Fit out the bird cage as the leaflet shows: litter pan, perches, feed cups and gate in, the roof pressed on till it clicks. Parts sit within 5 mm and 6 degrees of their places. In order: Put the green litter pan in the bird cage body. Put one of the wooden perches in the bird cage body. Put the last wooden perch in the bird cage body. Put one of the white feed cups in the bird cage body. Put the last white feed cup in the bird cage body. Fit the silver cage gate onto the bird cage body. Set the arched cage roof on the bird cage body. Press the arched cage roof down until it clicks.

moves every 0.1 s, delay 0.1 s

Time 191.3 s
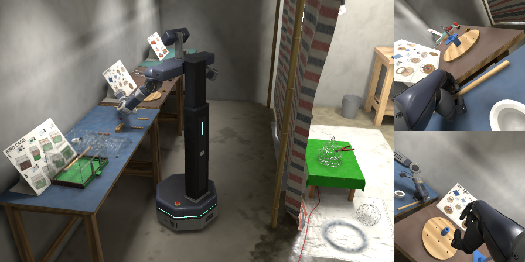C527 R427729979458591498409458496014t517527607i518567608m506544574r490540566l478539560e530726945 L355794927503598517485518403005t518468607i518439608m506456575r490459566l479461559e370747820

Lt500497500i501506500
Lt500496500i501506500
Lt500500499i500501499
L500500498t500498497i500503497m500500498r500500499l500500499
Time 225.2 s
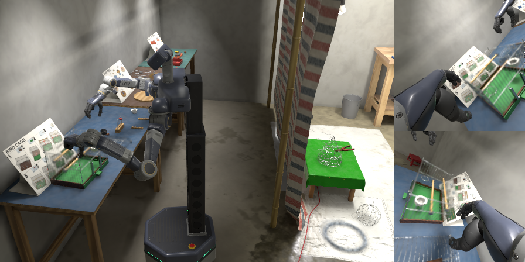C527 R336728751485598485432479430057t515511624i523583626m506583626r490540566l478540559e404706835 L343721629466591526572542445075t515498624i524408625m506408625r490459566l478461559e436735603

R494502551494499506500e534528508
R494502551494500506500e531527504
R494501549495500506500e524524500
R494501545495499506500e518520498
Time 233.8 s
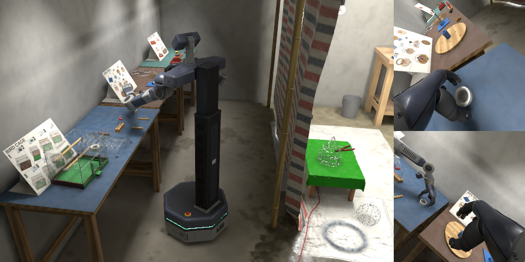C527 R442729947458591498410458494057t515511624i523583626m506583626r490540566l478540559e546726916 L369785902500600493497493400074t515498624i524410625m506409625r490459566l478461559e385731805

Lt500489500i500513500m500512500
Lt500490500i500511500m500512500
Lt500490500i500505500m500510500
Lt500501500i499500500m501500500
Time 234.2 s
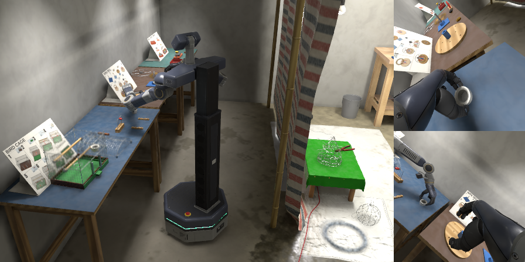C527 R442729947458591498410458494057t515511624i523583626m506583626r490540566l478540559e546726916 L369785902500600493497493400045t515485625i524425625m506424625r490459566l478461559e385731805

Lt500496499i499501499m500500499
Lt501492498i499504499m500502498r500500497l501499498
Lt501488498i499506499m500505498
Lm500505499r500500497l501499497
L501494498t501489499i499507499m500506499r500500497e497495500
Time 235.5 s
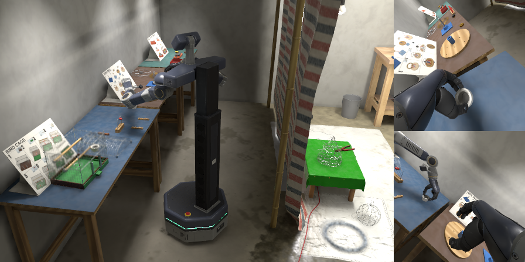C527 R442729947458591498410458494057t515511624i523583626m506583626r490540566l478540559e546726916 L369773902500600493497493400036t515481624i524430625m506429625r490459558l478459553e382726804

L501499499
hold
hold
L500508498
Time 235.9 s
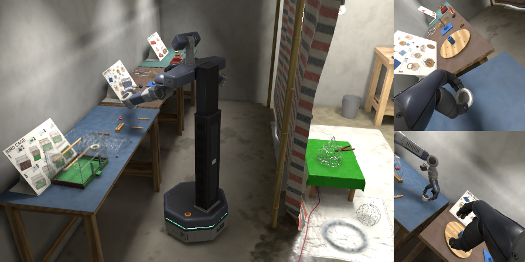C527 R442729947458591498410458494057t515511624i523583626m506583626r490540566l478540559e546726916 L369772902500600493497493400036t515481624i524430625m506430625r490458557l478459552e382726804

L500517498
L501520498
L500518499
L500514499
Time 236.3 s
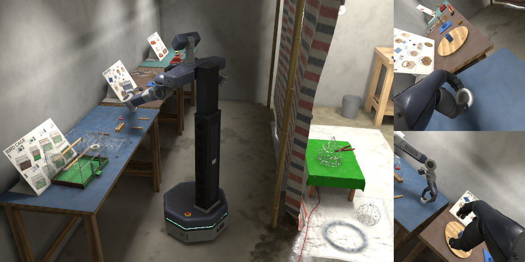C527 R441729947458591498409458494057t515511624i523583626m506583626r490540566l478540559e546727916 L369779902500600493497493400036t515481624i524430625m506430625r490458557l478459552e384728804

L501510499
L501508498e501501500
L500507498t502493499i499503500m500503500
L500505498t501498500i500501500m500501500
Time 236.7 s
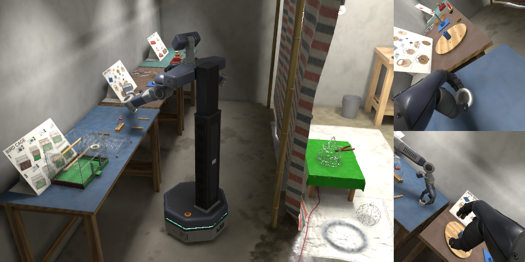C527 R442729947458591498410458494057t515511624i523583626m506583626r490540566l478540559e546726916 L369784902500600493497493400036t515481624i524431625m506430625r490458557l478459552e385730805

Lt500501500i500499500m500499500
Lt500502500i500498500m500498500
Lt500503500i500496500m500496500
Lt500504500i500495500m500495500
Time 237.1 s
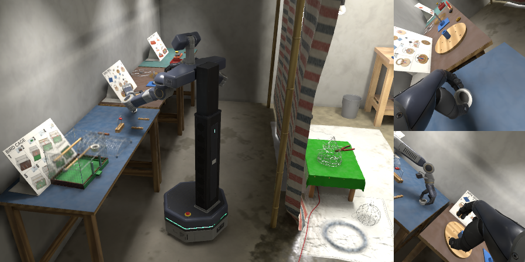C527 R442729947458591498410458494057t515511624i523583626m506583626r490540566l478540559e546727916 L369785902500600493497493400039t515483624i524429625m506428625r490458557l478459552e385730805

Lt500511500i500487500m500487500r500502503l500501503
Lt500509500i500488500m500488500r500502506
Li500491500r500501506
Lr500500503l501502503
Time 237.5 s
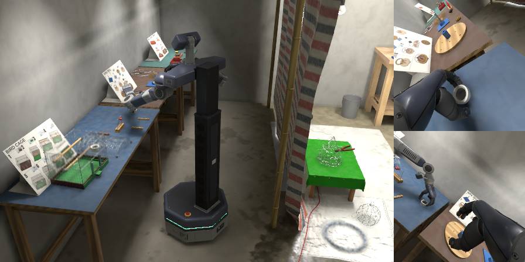C527 R442729947458591498410458494057t515511624i523583626m506583626r490540566l478540559e546726916 L369785902500600493497493400061t515492625i524416625m506416625r490460561l478460554e385731805

Lr500500502l501502503
Lr500500502l501501503
Lr500500502
Lr500500502
Ll500500501
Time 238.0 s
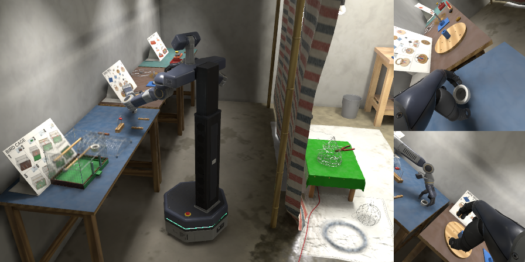C527 R442729947458591498410458494057t515511624i523583626m506583626r490540566l478540559e546726916 L369785902500600493497493400064t515493624i524414625m506414625r490460565l479462558e385731805

hold
Ll500499501
L500499499
L500500503
L500500506501500501500
L500500504
hold
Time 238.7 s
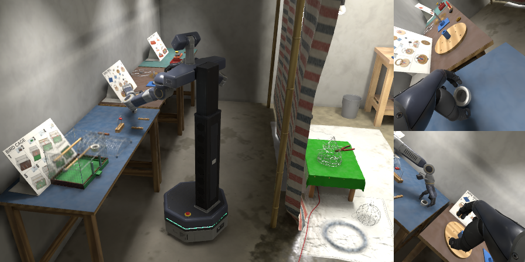C527 R441729947458591498409458494057t515511624i523583626m506583626r490540566l478540559e546726916 L369786904500600493497493400064t515493624i524414625m506414625r490460566l479461559e385730806

L500499499
Lt500496500i500504500m500504500
Lt500488500i500512500m500512500
Lt500488500i500512500m500512500
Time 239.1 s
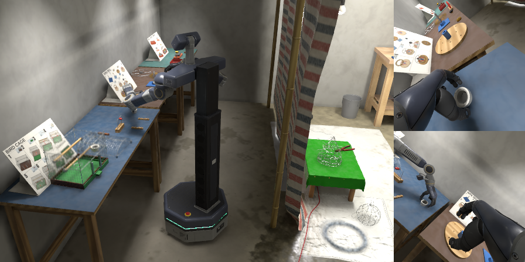C527 R441729947458591498410458494057t515511624i523583626m506583626r490540566l478540559e546726916 L369786904499600494497494400060t515491624i524417625m506416625r490460566l479461559e386730807

Lt500489500i499512500m500512500
Lt500502500i499501500m500501500
Lt500496499i499501499m500501499
Lt501490499i500502499m500502499r500500497l500500498
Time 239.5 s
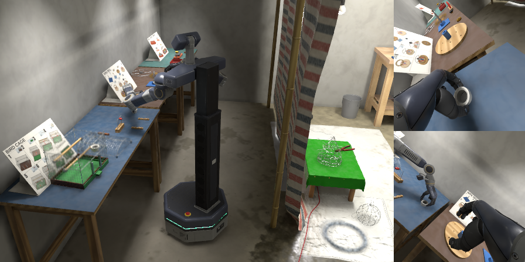C527 R442729947458591498410458494057t515511624i523583626m506583626r490540566l478540559e546726916 L369786905499600494497494400046t515486625i524425626m506425626r490460566l479461559e386730807

Lt501487498i500504499m500504499
L500498498i500505500r500500497l501500497
L500493498t500488498i499507499m500507498r500500497
L500487499i499508499r500500497l501499498
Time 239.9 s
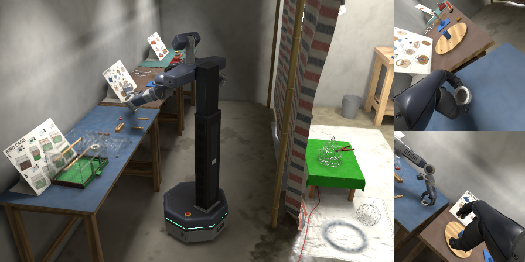C527 R441729947458591498410458494057t515511624i523583626m506583626r490540566l478540559e546726916 L369785904499600493497493400044t516483624i524425626m506424625r490460563l479461557e386730807

L501481499t500489499r500500497l500500498
L501477498r500500497l500500498
L500478498
L500482499i499506499r500499497l500499498
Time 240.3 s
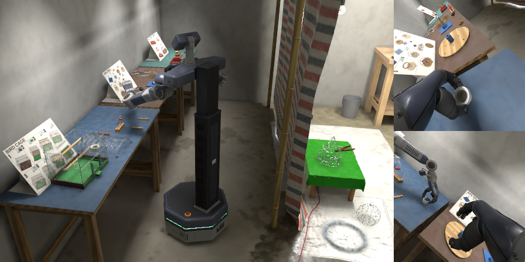C527 R442729947458591498410458494057t515511624i523583626m506583626r490540566l478540559e546726916 L369777904499600494497494400044t515484624i524426625m507425625r490460559l479460554e384728806

L501489499
L501495499
Lt501487498r499499499l500499498
hold
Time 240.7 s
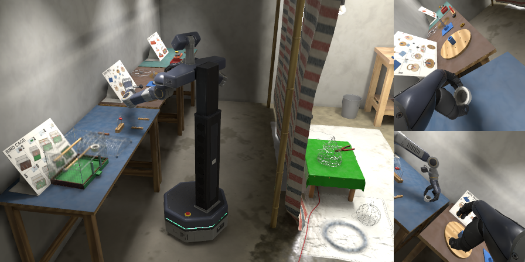C527 R442729947458591498410458494057t515511624i523583626m506583626r490540566l478540559e546727916 L369773905499600494498494400044t515484624i524426625m507425625r490459557l479459552e383726806

hold
Lt501488498i500506499r500498499
L500498497
L498489492e495494495
L495478485
L493466478500499500500
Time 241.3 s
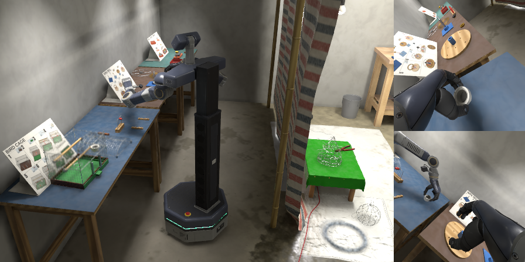C527 R442729947458591498410458494057t515511624i523583626m506583626r490540566l478540559e546726916 L369771904499600494497494400044t515484624i524426625m507425625r490457556l478459551e382725805

L492459473
L490455471
L490454471e488482482
L490453472499499499500e489478483
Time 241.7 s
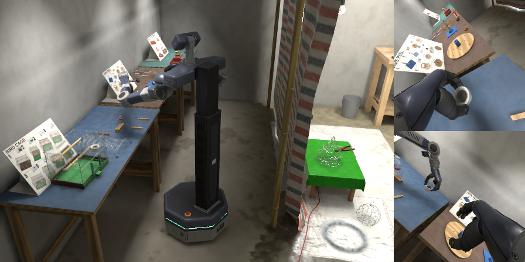C527 R441729947458591498410458494057t515511624i523583626m506583626r490540566l478540559e546726916 L365755893499600494498494400044t515484624i524426625m507425625r490457556l478459551e377720796

L490454472e491479485
L491456473e493481486
L492460474500500500500e494483488
L494470480e496486490
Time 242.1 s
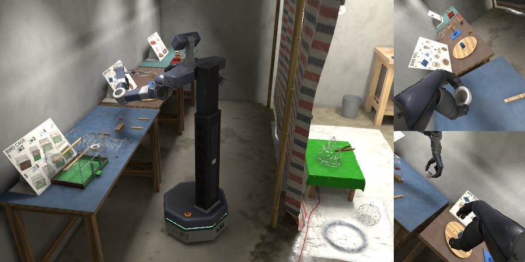C527 R441729947458591498410458494057t515511624i523583626m506583626r490540566l478540559e546726916 L361735881499600493499493400044t515484624i524426625m507425625r490457556l478459551e373711789

L496481487
L498490494
hold
hold
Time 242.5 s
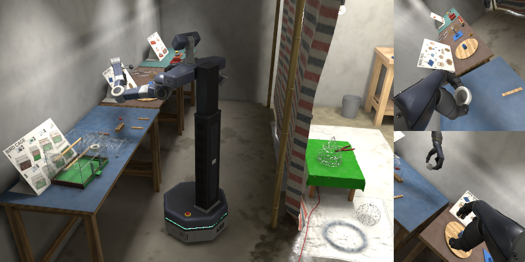C527 R441729947458591498409458494057t515511624i523583626m506583626r490540566l478540559e546726916 L358725875499600494499494400044t515484624i524426625m507425625r490457556l478459551e371707785

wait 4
L501500499
hold
hold
hold
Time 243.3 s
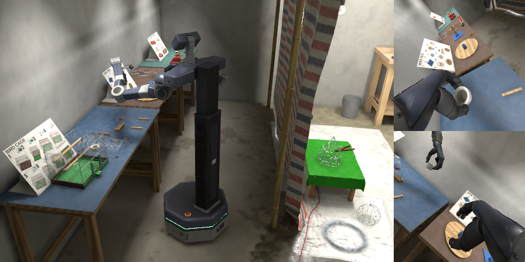C527 R441729947458591498409458494057t515511624i523583626m506583626r490540566l478540559e546726916 L359725876499600493499493400044t515484624i524426625m507425625r490457556l478459551e371707786

B499501500
B497506501
B493513503
B490519506
B486525507
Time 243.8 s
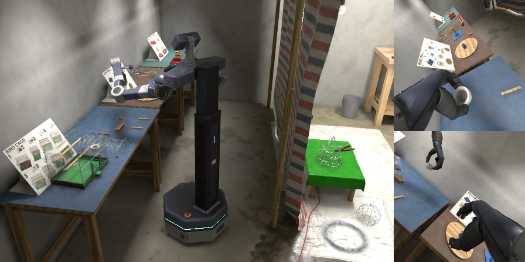C527 R441730945458591497410458494057t515511624i523583626m506583626r490540566l478540559e545726913 L358726873499600493500493400044t515484624i524426625m507425625r490457556l478459551e371707782

Lt502488498m499506499 B483531509
B480537510
B478542511
B475546512
